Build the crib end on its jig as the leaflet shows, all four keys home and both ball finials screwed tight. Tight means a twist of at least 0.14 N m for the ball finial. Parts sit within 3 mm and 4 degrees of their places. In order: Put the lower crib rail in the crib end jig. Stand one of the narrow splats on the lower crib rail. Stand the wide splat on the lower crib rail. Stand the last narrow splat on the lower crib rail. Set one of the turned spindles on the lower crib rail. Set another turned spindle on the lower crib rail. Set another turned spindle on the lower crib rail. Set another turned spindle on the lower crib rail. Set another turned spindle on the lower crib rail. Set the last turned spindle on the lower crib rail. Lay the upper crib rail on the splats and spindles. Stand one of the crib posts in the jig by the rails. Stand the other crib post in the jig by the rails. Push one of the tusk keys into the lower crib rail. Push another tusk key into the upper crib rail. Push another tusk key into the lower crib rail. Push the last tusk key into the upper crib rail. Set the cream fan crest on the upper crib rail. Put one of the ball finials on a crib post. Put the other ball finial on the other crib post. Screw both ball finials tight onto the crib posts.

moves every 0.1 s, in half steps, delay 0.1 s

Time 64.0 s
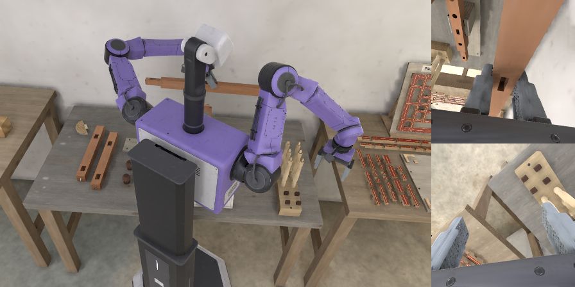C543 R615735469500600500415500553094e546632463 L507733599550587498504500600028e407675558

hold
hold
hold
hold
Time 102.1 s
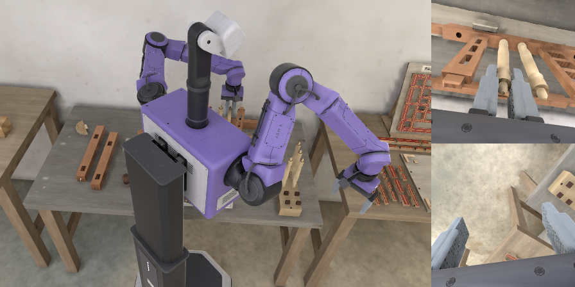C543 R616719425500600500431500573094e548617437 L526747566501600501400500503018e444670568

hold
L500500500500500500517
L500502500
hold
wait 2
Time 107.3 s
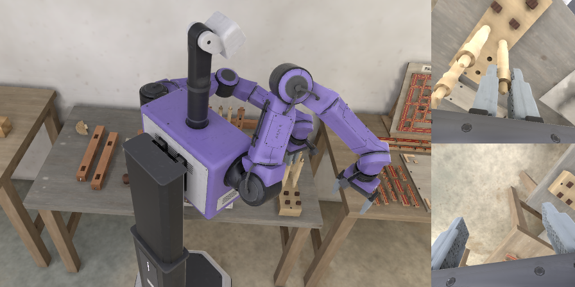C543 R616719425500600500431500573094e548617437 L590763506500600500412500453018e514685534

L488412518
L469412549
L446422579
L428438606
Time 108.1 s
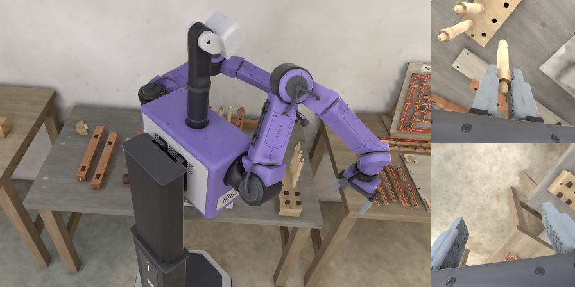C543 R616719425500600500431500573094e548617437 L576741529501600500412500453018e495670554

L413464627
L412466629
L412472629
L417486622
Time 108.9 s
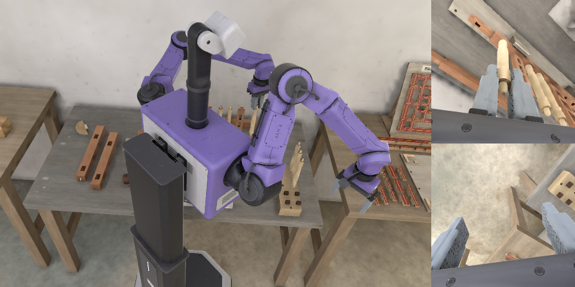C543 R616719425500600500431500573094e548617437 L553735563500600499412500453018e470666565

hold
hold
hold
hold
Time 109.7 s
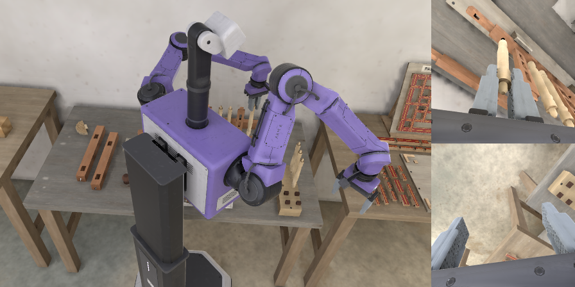C543 R616719425500600500431500573094e548617437 L551740565500600500412500452018e469668566

L500528500500500500500
L500528500
L498528499
L500524500
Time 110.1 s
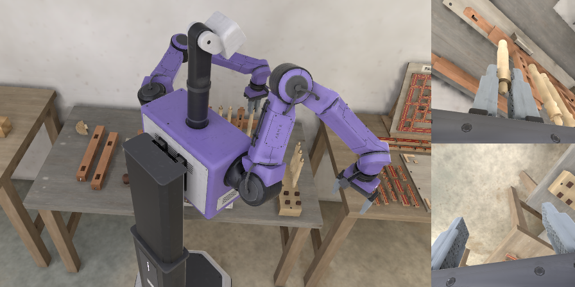C543 R616719425500600500431500573094e548617437 L551745565500600499412499453018e470671566

L500516500
hold
hold
hold
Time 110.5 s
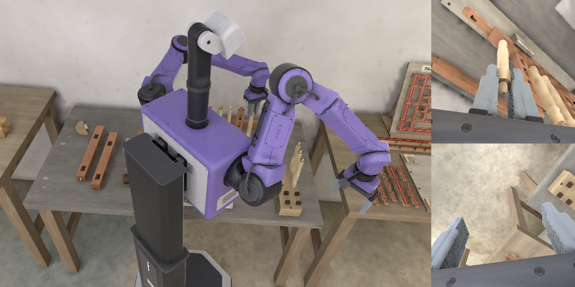C543 R616719425500600500431500573094e548617437 L551746565500600500412500453018e470671566

L499506502
hold
L502500501
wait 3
L500500500
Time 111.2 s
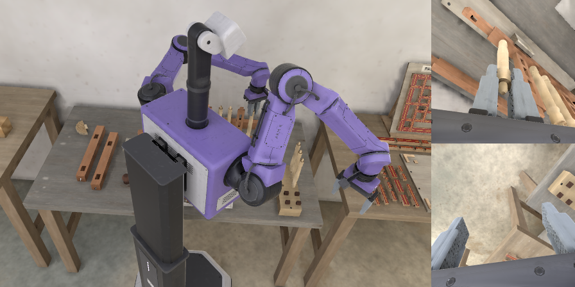C543 R616719425500600500431500573094e548617437 L551746565499600499412499453018e470671566

hold
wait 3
L500500500500500500517
L500502500
L497504501
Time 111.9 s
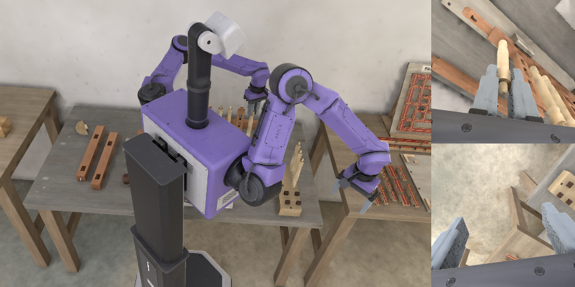C543 R616719425500600500431500573094e548617437 L551746565500600499412499453034e470671566

hold
hold
hold
L500496500
L500476500
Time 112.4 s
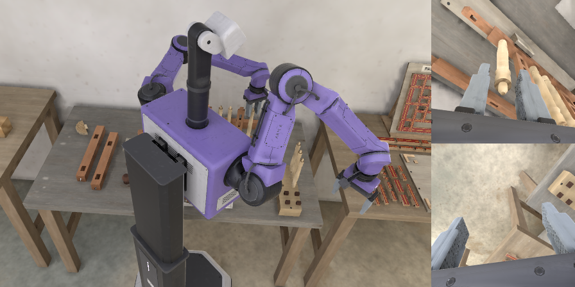C543 R616719425500600500431500573094e548617437 L551747565500600499412499453035e470671566

L501452498500502500500
L504428498504510498500
L510418492507524497500
L529438479516548494500
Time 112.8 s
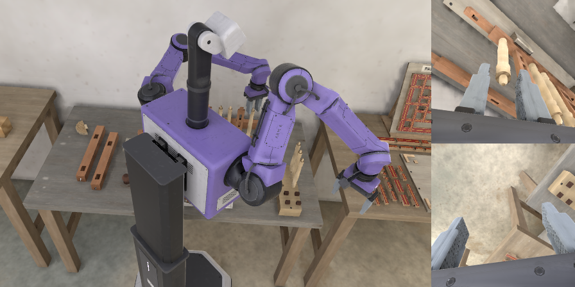C543 R616719425500600500431500573094e548617437 L551741565500600500411500454035e469669566

L552468463524572492500
L577502444530588491500
L597526428533596491500
L610542417534600489500
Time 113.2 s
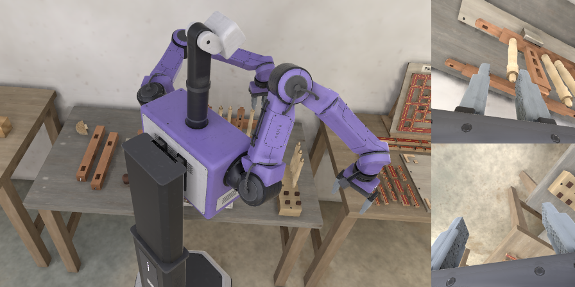C543 R616719425500600500431500573094e548617437 L558734561505599510401507484035e473664564

L617550410535602488496
L620554405535602488500
L621558401535602488500
L622558399532600488500
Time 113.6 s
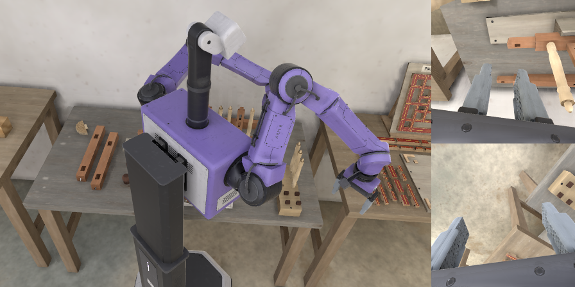C543 R616719425500600500431500573094e548617437 L575741548519596522408509539031e487665558

L615556402531596487500
L596546420527578489500
L570532439520558492500e544536467
L542518463512536493500e524526482
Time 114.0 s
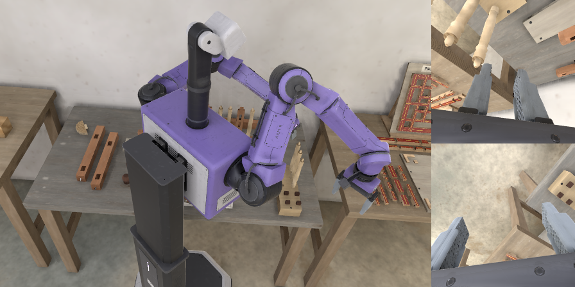C543 R617719425500600500431500573094e548617437 L593750533536590523440503580031e500670550

Le510512492
hold
L503502499
hold
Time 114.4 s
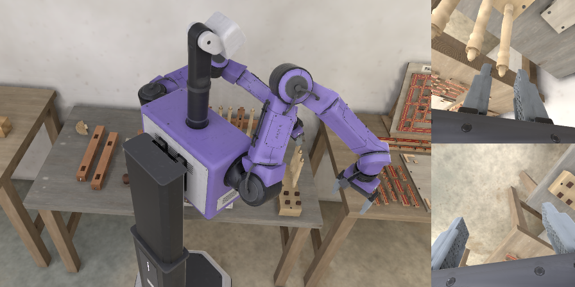C543 R616719425500600500431500573094e548617437 L598752529541588522453500588031e503673547

hold
L505512503
L512526508
L521544512
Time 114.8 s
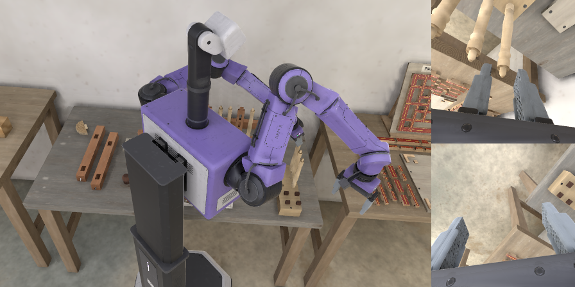C543 R616719425500600500431500573094e548617437 L599753529542588522453500588031e504673547

L526556515
L525552512
L519544511
L513526506
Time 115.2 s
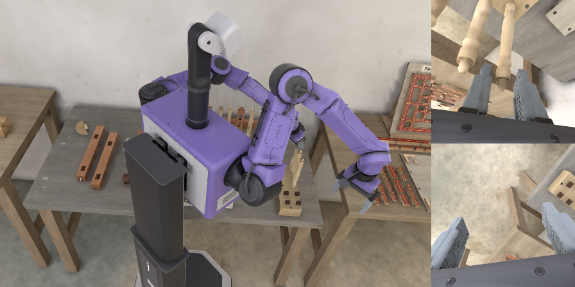C543 R617719425500600500431500573094e548617437 L603762531542588522453500588031e507680544

hold
hold
hold
hold
L500500500500500500470
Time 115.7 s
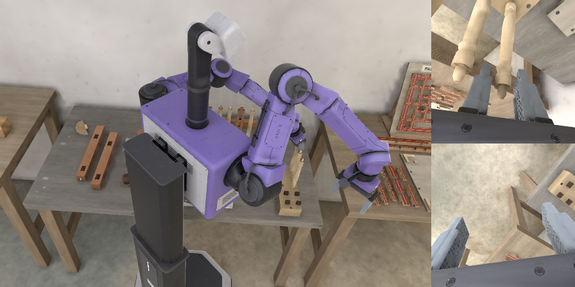C543 R616719425500600500431500573094e548617437 L604763532542588522453500588031e508681544

hold
hold
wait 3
L498476499
L498452499500498500500
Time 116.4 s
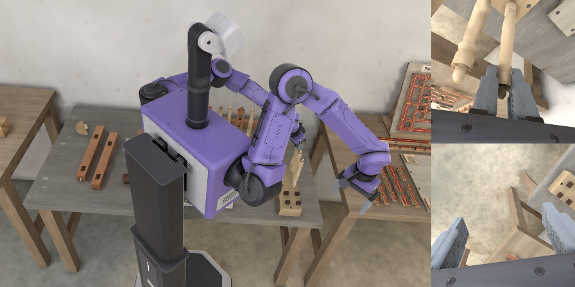C543 R616719425500600500431500573094e548617437 L604763532542588522453500588018e508681544

L494426501500488500500
L484414506500474500500
L452418513499450502500
L419430523501430503500e476432510
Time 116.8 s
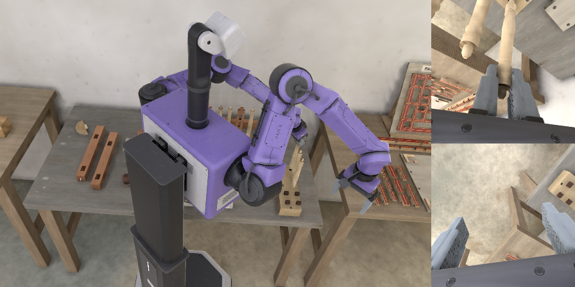C543 R616719425500600500431500573094e548617437 L603754532541588524449500586018e506675544

L380444530501416503500e461434522
L353454535501410503500
L333460539501410503500
L323466539499412504500
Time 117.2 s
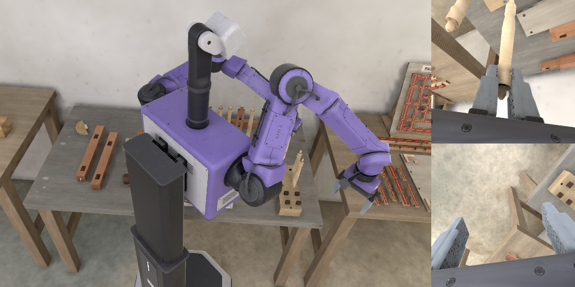C543 R617719425500600500431500573094e548617437 L585744536526588539416500555018e498662549

L320470537499416504500
L318472536499420504500
L318476536499422504500
L318476533499422504500
